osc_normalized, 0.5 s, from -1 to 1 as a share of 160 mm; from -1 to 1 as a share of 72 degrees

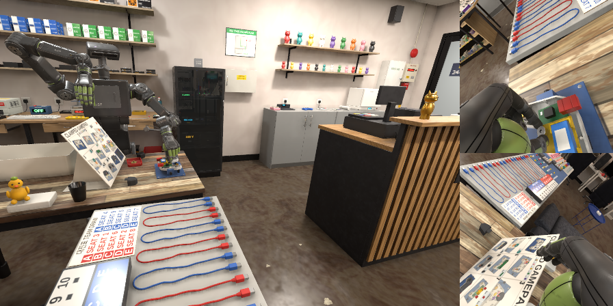R 424 -45 1106, 0 0 -100, 100 0 0, 96, tips 15 -12 123, 21 106 124, 4 106 125, -13 107 122, -28 104 102. L 597 308 805, -1 0 -100, -98 -21 1, 1, tips 15 -35 123, 16 -59 124, 7 -44 73, -10 -40 64, -22 -39 58. Base. Camera 1747 137 1244, -86 40 -32, 41 91 4

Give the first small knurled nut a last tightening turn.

[0.000, 0.003, 0.000, 0.000, 0.000, 0.000, -1.00, 0.000, 0.000, 0.000, 0.000, 0.000, 0.000, 0.000, 0.000, 0.000, 0.000, 0.000, 0.000, 0.000, 0.000, 0.000, 0.006, 0.000, -0.005, -0.002, 0.000, -0.322, 1.00, -0.014, 0.075, 0.040, -0.011, -0.068, 0.045, 0.000, -0.001, -0.013, 0.000, 0.000, -0.014, 0.000, -0.002, -0.010, 0.000, 0.000, 0.000]
